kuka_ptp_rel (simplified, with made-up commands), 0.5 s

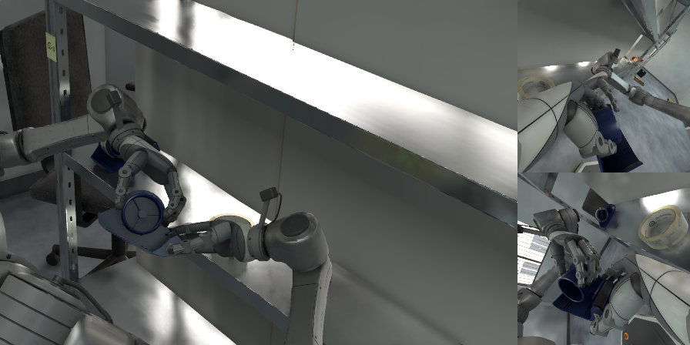R joints 44 30 -36 85 -62 82 -147, 472 16 116, -89 44 -9, 44 80 -41, 85, tips 10 1 134, 25 102 136, 6 101 135, -11 101 131. L joints 41 51 -28 108 -68 71 -144, 452 71 165, -67 -59 -45, -73 65 24, 65, tips 12 -10 134, 26 -91 135, 7 -92 135, -11 -94 131. Torso joints 623. Camera -201 -892 849, 61 64 -46, 74 -66 7

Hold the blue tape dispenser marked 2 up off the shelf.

R: PTP_REL {A1 -0.10, A2 -0.08, A3 -0.07, A4 0.16, A5 -0.12, A6 -0.15, A7 0.06}
R: GRIP(68.0)
R: SET_thumb({thumb_x 1.1, thumb_y 6.5, thumb_z 0.1})
R: SET_index({index_x -0.1, index_y -4.4, index_z 0.1})
R: SET_middle({middle_x -0.1, middle_y -7.7, middle_z 0.0})
R: SET_ring({ring_x 0.1, ring_y -7.7, ring_z 0.0})
L: GRIP(49.9)
